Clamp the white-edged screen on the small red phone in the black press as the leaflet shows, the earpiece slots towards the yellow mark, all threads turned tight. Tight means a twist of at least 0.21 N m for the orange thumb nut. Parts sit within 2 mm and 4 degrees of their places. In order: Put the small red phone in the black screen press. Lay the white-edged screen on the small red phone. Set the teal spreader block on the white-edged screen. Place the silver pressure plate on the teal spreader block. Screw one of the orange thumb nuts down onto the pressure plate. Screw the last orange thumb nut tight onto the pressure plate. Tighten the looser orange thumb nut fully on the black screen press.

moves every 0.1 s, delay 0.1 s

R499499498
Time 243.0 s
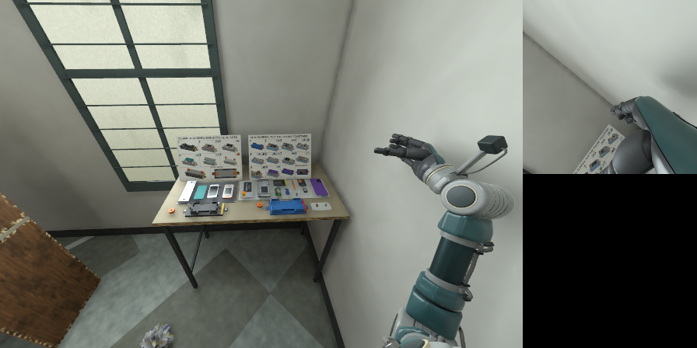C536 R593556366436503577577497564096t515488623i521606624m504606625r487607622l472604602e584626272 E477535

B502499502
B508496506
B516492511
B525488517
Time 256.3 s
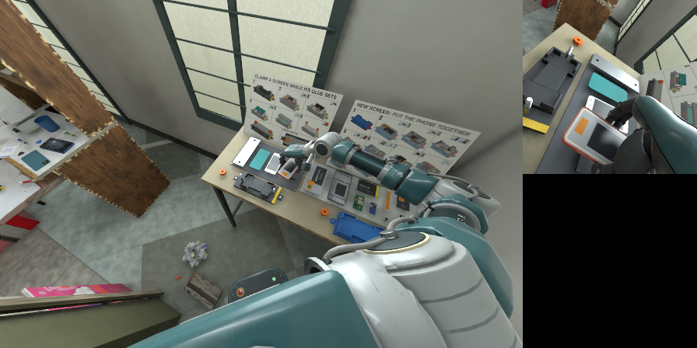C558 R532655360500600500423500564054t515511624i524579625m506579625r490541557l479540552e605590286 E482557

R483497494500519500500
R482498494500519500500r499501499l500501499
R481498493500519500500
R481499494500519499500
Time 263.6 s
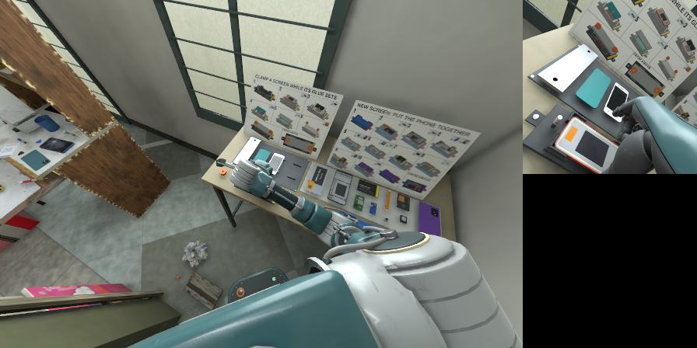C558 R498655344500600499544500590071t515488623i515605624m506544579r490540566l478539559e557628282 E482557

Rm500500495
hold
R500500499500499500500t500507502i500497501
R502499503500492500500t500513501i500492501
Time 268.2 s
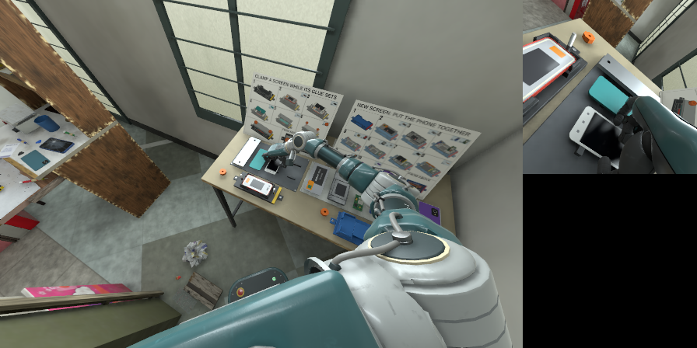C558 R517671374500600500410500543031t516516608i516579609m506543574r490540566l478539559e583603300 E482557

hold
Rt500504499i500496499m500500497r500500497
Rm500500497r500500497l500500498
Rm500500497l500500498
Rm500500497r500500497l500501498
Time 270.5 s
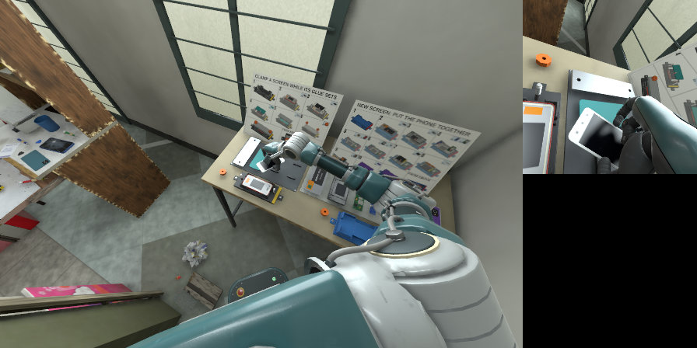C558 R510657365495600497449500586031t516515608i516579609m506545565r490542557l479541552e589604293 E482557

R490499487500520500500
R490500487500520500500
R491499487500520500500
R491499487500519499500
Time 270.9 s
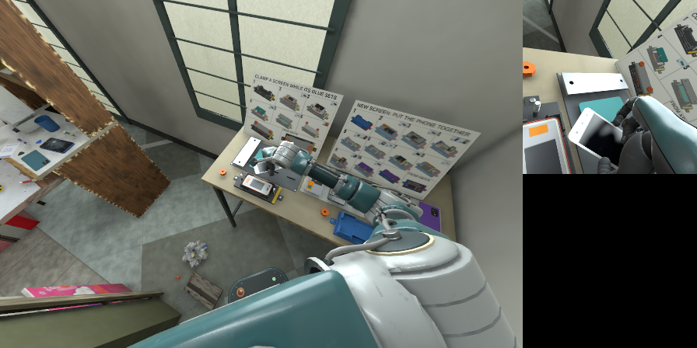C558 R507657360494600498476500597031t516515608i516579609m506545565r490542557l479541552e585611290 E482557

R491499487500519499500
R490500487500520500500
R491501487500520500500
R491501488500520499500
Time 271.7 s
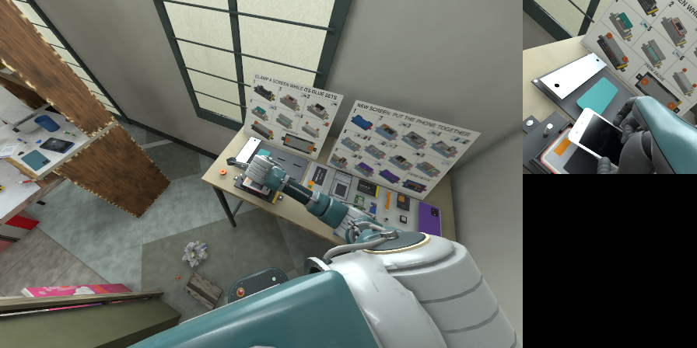C558 R501658350494600501531501595031t516515608i516579609m506545565r490542557l479541552e567624284 E482557

R490512481500509499500
R494510487500506499500
R497505494
hold
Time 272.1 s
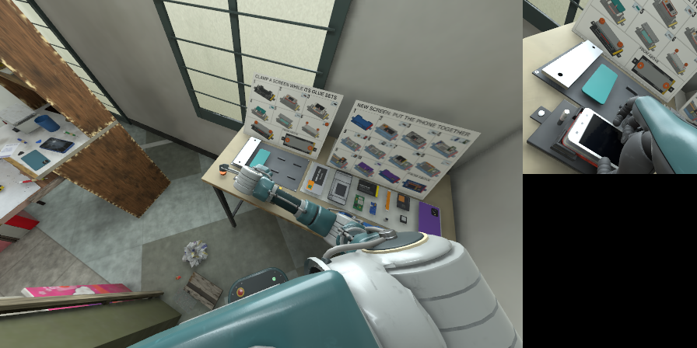C558 R497663344495600502544500590031t516515608i516579609m506545565r490542557l479541552e561628280 E482557

hold
hold
R499500499
R499502499500499499500
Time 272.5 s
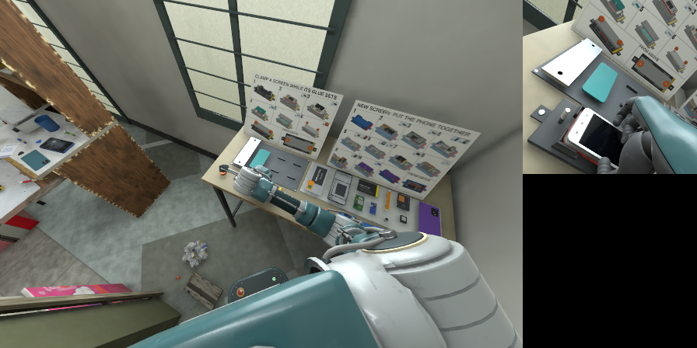C558 R497663343495600502545501590031t516515608i516579609m506545565r490542557l479541552e561628280 E482557

R499504499500499498500
R499505499
R499505499
R499505499
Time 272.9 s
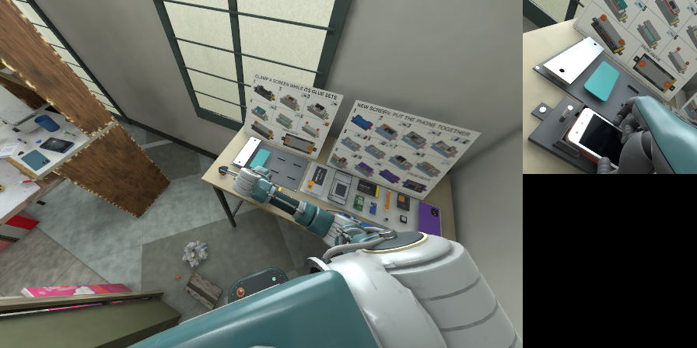C558 R497665343496600502544500590031t516515608i516579609m506545565r490542557l479541552e560628280 E482557

R499504498
hold
hold
hold
R500500499
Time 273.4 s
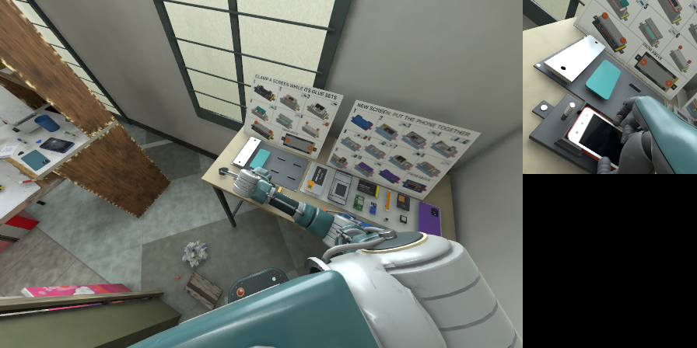C558 R497667343496600502544500590031t516515608i516579609m506545565r490542557l479541552e560628280 E482557

hold
hold
R501500499
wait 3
R499499499t500502500i501498500
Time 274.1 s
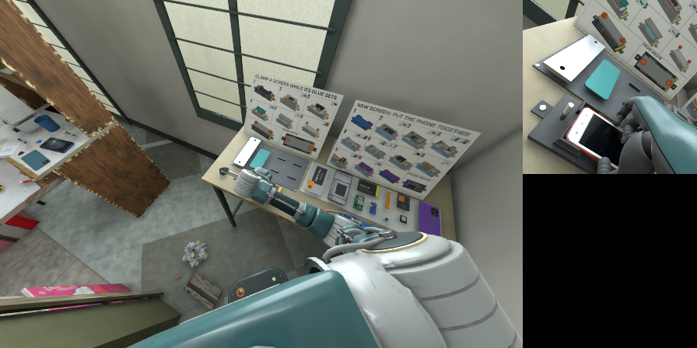C558 R497667343496600502544500590031t516515608i516579609m506545565r490542557l479541552e560628280 E482557

Rt500501500i500499500
R499498499t500499501i500501501
Rt499498502i499502503
R500498499t499497505i499503505
R499497499i500503505m500499504r500499502l500499502
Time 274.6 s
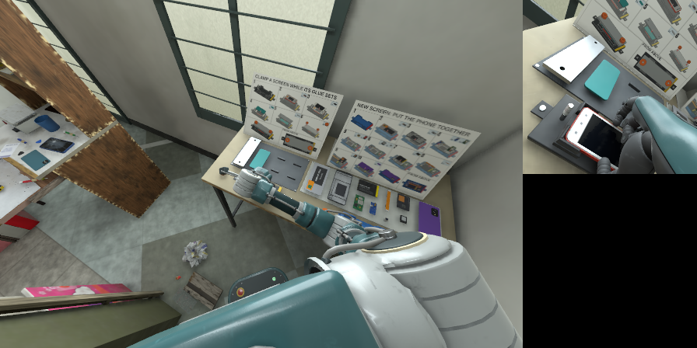C558 R497666343496600502544500590033t515515609i515580610m506545565r490542557l479541552e560628280 E482557

R498495495t499497503
R495492490499500499500t500497502i500501501m500499505r500499504
R493493483499500498500m500500505r500500504l500500502
R491497480499500497500r500500504l500500502
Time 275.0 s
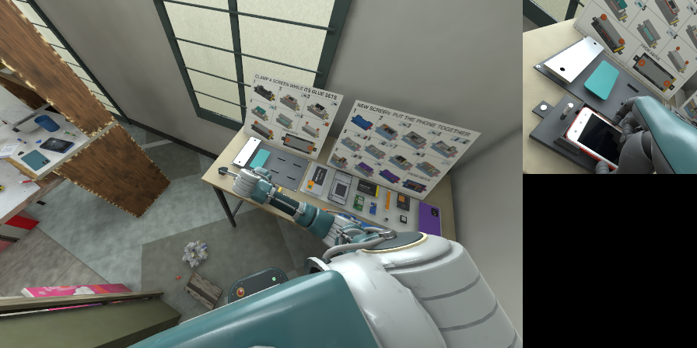C558 R496664342497600501544500590037t514511613i515583615m506543569r490541560l478540554e560629279 E482557

R493503482m500500503r500500504
R495506489499500499500m500500502r500500502l500500502
R497505495r500500502
R497502499l500500502
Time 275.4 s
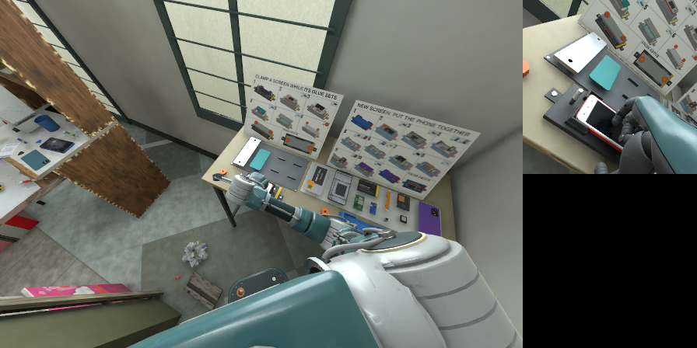C557 R494665335499600500544500590038t515510614i515583615m506543573r490540565l478540556e558630278 E482557

R498502501
R500502501l501499502
R502501500
R503501498i501501501
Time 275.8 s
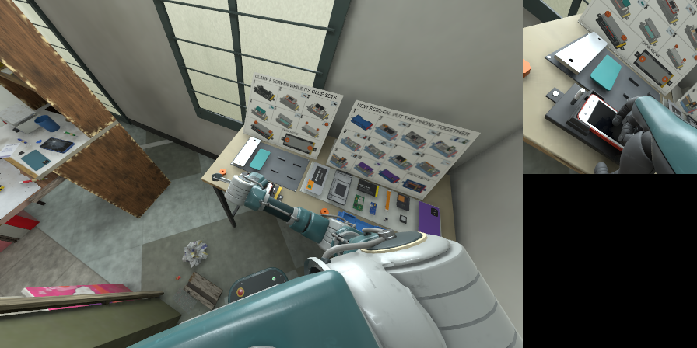C557 R493665336500600500544500590038t515510614i514582614m506543574r490540566l478540558e557630278 E482557

R502501497e504499502
R501501495
R499502495
R497502495
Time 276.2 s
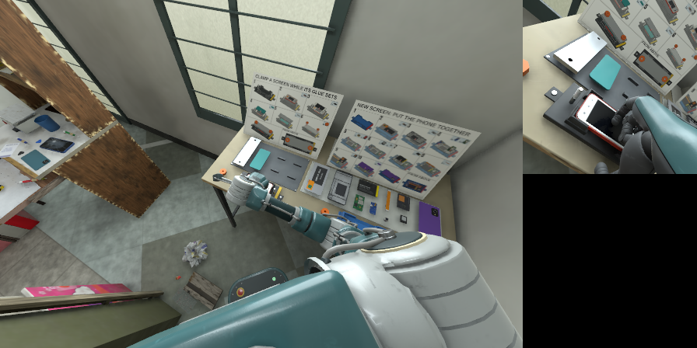C558 R494665335500600500544500590038t515510614i516583615m506543574r490540566l479539559e558630278 E482557

R496502497
R496502499
R497502501
R498502502
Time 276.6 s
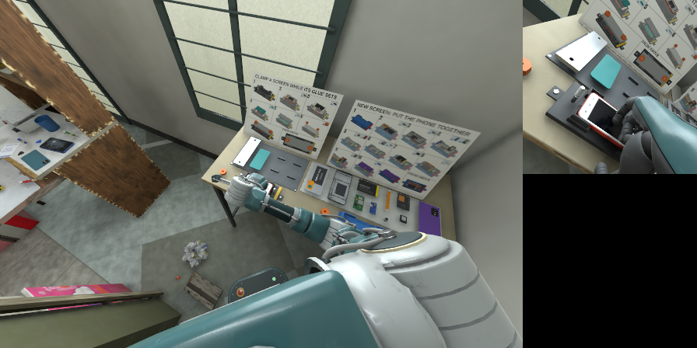C557 R493665335500600500544500590039t515510614i515585615m506543574r490540566l479539559e557630278 E482557

Ri500499501
Ri500499501
Ri500500501
hold
R500500501
R504491508
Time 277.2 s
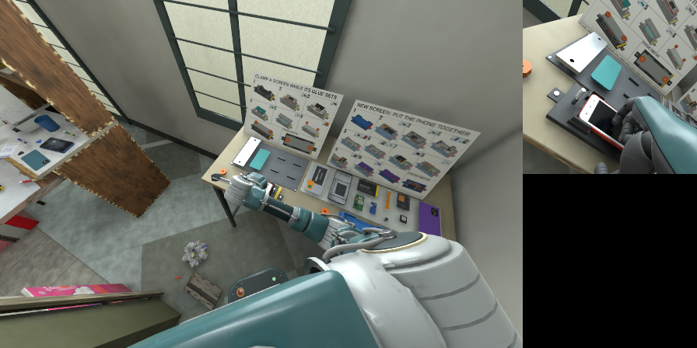C557 R493665336500600500544500590038t515510614i515583615m506543574r490540566l479539559e557630279 E482557

R508481516
R509475519500500500500
R508477516
R505485509
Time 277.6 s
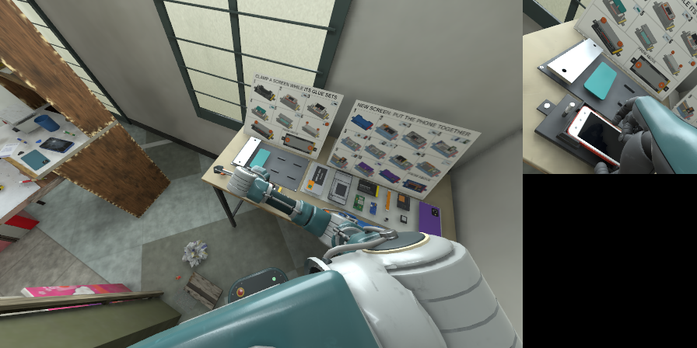C558 R496659341500600500544501590038t515510614i515583616m506543574r490540566l479539559e558628282 E482557

hold
Ri500500499
hold
R499500499
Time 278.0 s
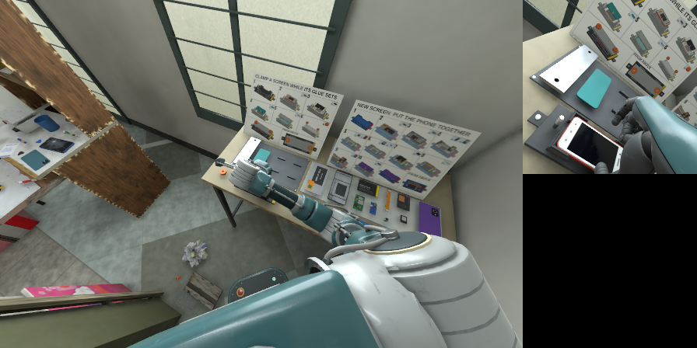C558 R497655343500600500544500590038t515510614i515583615m506543574r490540566l479539559e558627284 E482557

Rt501498502i501504503m500500504
Rt502492507i503511509m499505523
Rt500485509i505518509m499528544
Rt499483507i505515506m500552545
Rt499486502i506511501m501556527
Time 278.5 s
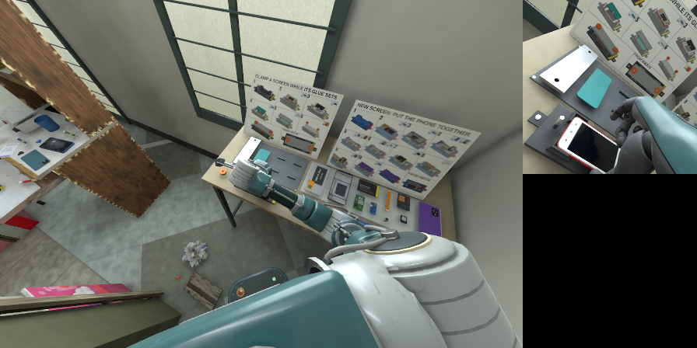C558 R497655343500600500544500590064t516499622i519599624m505556609r490540566l479539559e558627284 E482557

Rt501494500m501539508
Rt500497499
hold
hold
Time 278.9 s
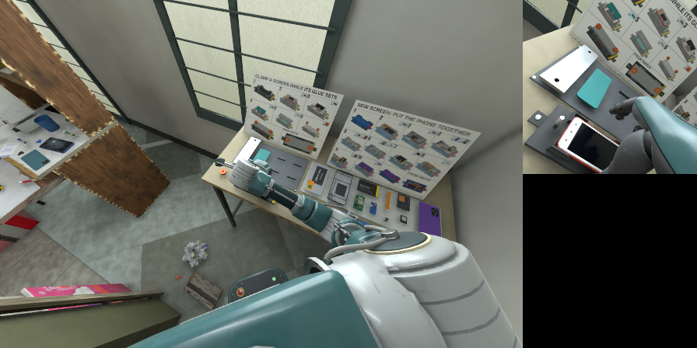C558 R497655343500600500544500590096t516489623i523606624m506605625r490540566l479539559e558627284 E482557

R500499504500493499500t500504501i500496501m500499500
R501500509500485499500t500512501i500490501m500493500e517491508
R502500512500481500500t500517501i500485501m500488500e522488509
R501499511500481501500i500487500m500488500e522488507
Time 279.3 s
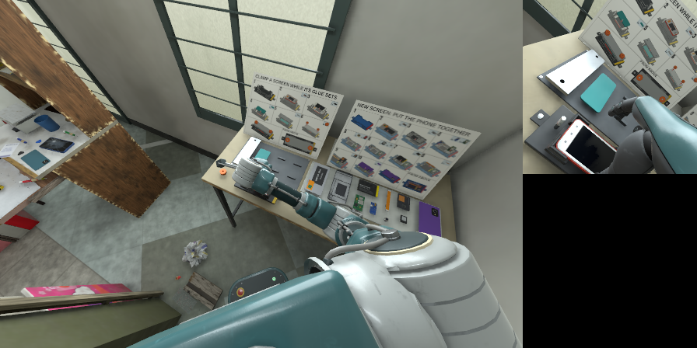C558 R497655346501600499532500595089t515496624i523599625m506602625r490540566l479539559e561626285 E482557

R500499511500481501500t500505500i500495500m500488500
R500499511501481500500t500502500i500496500m500495500
R501500511501481500500t500501500i500499500m501500500
R501499511500481500500i500498500m500498500
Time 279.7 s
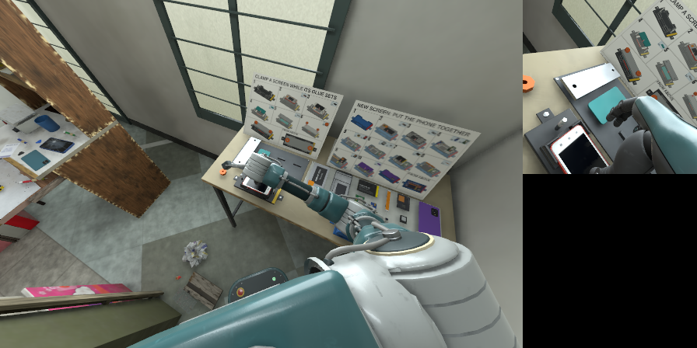C558 R497655351500600500505500600069t515505624i523589625m506589625r490540566l479539559e568621288 E482557

R502499512500482500500m500498500
R501499512500482500500
R501500511500481501500
R501500511500481501500
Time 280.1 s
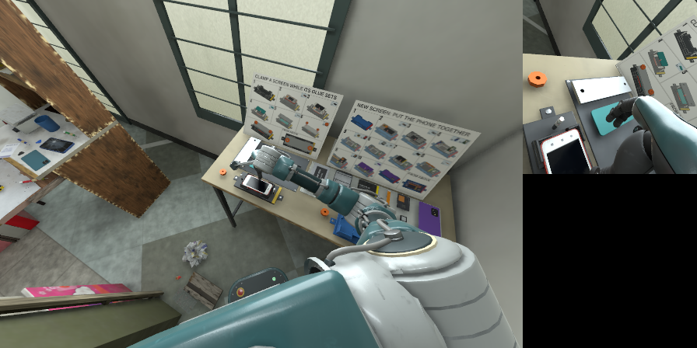C558 R498655357501600500478501598067t515506624i523588625m506588625r490540566l479539559e575616291 E482557

R501499512500481500500
R501500512500481500500
R501500511500481500500
R501500510500481500500
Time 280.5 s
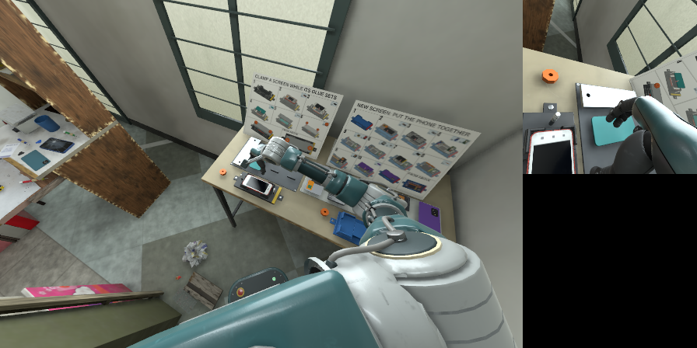C558 R498655362501600500452501588067t515506624i523588625m506588625r490540566l479539559e579611295 E482557

R500500511500481501500
R501501512500482501500
R502502513500482500500
R502503515500481500500
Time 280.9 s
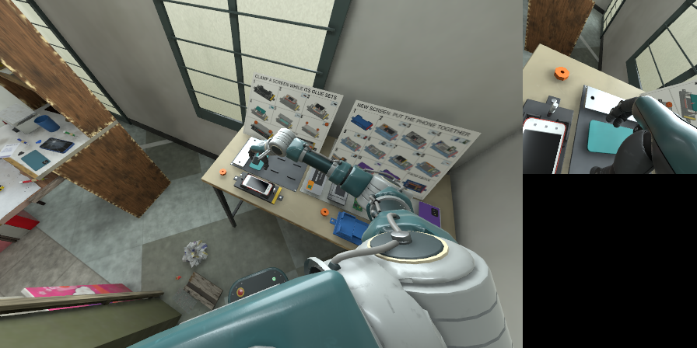C558 R499656367500600500431501572067t515506624i523588625m506588625r490540566l479539559e581605299 E482557

R502508520501481500500
R502512525501483501500
R502513524500485500500
R502511520500488500500
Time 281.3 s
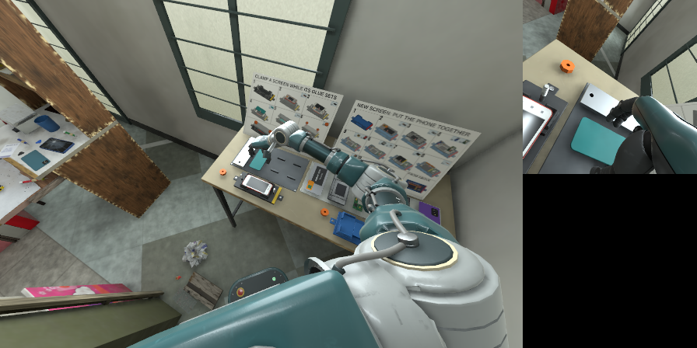C558 R500660376500600500415500553067t515506624i523588625m506588625r490540566l479539559e577602305 E482557

R501506510501492500500
R500501502501497500500
hold
hold
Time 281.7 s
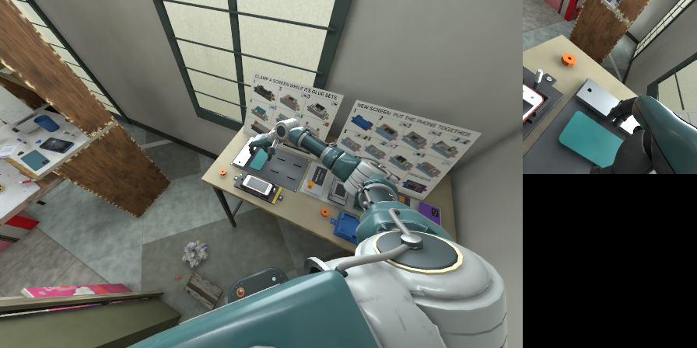C558 R500662380500600500410500544067t515506624i523588625m506588625r490540566l479539559e573602308 E482557

R499507499
R499514499
R499515498
R499511498
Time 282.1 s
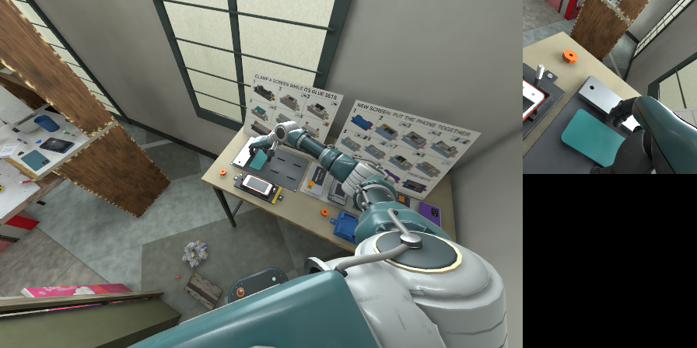C558 R500666380500600500410500545067t515506624i523588625m506588625r490540566l479539559e572603307 E482557

R499506498
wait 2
Rm500502500
R499501498t500504500i500497500m500498500
Rt500506500i500495500m500495500
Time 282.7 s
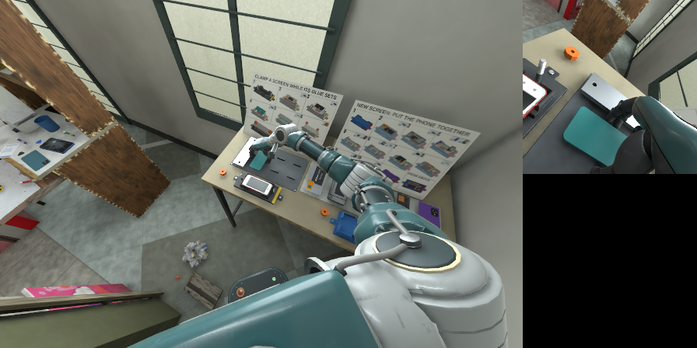C558 R500668380500600501411499545066t515506624i523588625m506586625r490540566l479539559e571604307 E482557

hold
Rt500505500i500495500m500495500
Rt500505500i500495500m500499500
Rt500501500i501500500
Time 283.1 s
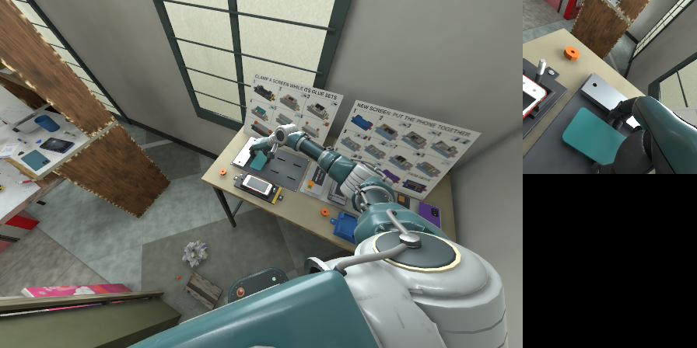C558 R500668380499600501411499545056t515511624i523582625m506582625r490540566l479539559e571604307 E482557

Rt500505500i500499500m500498500r500500499l500500499
Rt500509500i500497500m500496500r500500497l500500497
hold
Ri500495500m500495500r500500497
Rt500509499m500495499r500500497l501501498
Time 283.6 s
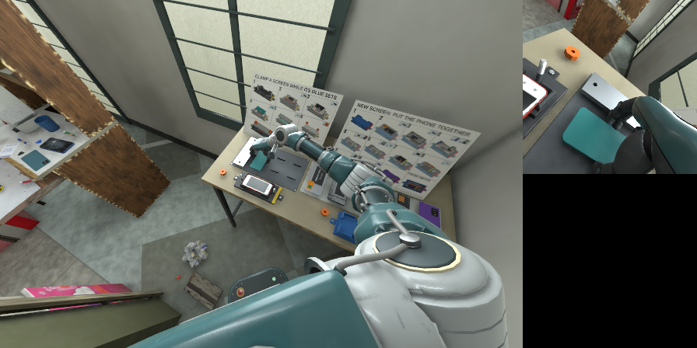C558 R500668380500600500411500545055t515512625i524582625m506582625r490540563l479539556e571604307 E482557

R499498499l501501498
R499495498r500500497l501501498
R499483497500503500500t501509499r500500497l500500498
R499472494500507500500
R500468489500512500500r499501498l500500498e519489498
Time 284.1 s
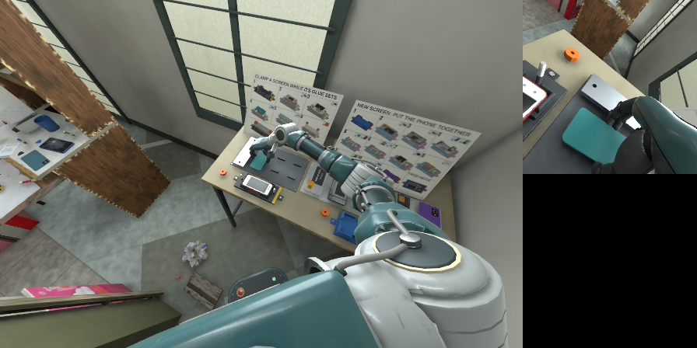C558 R500665379500600500411500546055t515512624i524582626m506581625r491540559l479541554e572603307 E482557

R499473483500516500500
R499482484500519500500
R499492486500520500500r500501499l500501499
R499497488499520500500
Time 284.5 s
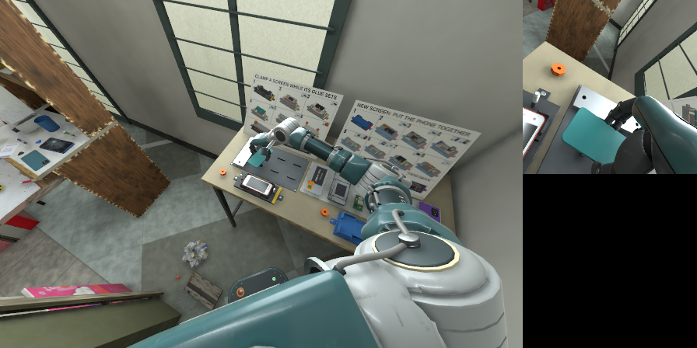C558 R500654375500600500423500563055t516512624i524582626m506581625r490541558l479541552e579601305 E482557

R499498487500519500500
R499498485500519500500r500501499
R500499484500519499500
R499499484500519499500
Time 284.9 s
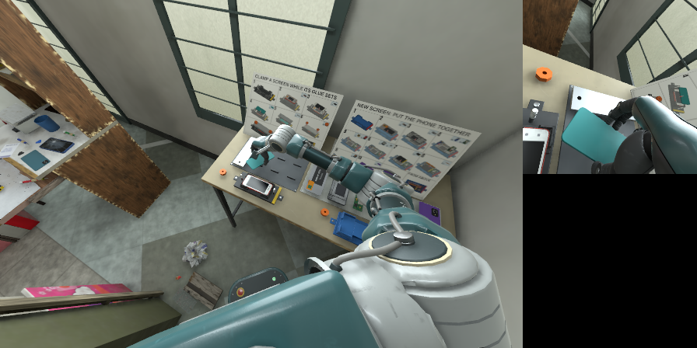C558 R500654370500600500443500582055t516512624i524582626m506581625r490542557l478542551e581604301 E482557

R499499484500519500500
R499499484500519500500
R500499485500520500500
R499500484500520500500
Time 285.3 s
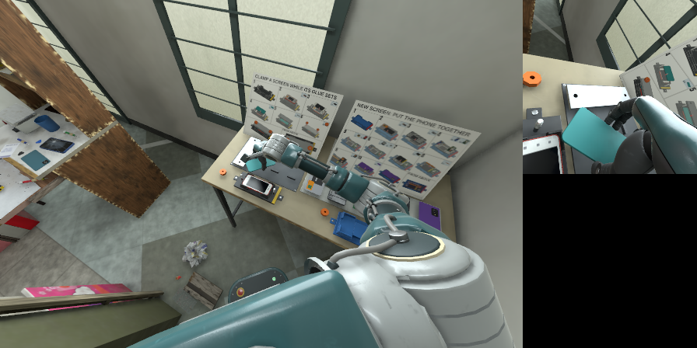C558 R501654364500600500468500595055t516512624i524582626m506581625r490542556l478542551e579609297 E482557

R499499484500519500500e491511495
R499499484500519499500e490510496
R500499485500519499500
R499500485500519500500
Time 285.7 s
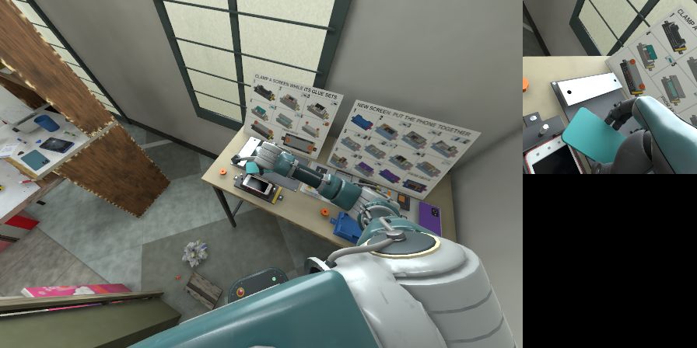C558 R501653358500600500495500600055t516512624i524582626m506581625r490542556l478542551e575614294 E482557

R499501485500519500500
R498502485500519499500
R497503485500519499500
R495508482500516499500
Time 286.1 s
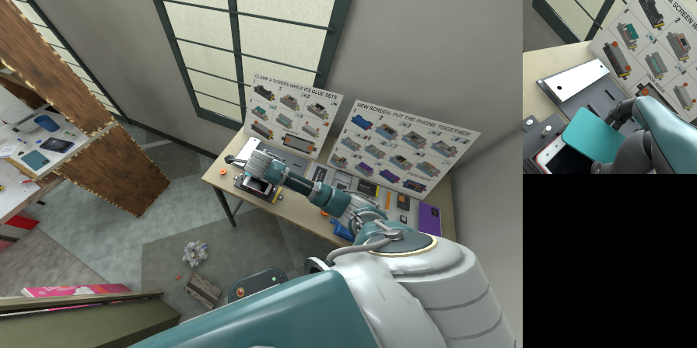C558 R501654352500600500522500597055t516512624i524582626m506581625r490542556l478542551e569619291 E482557

R493512478500513500500
R493513479500509500500
R493511484500506500500
R496507491500503499500
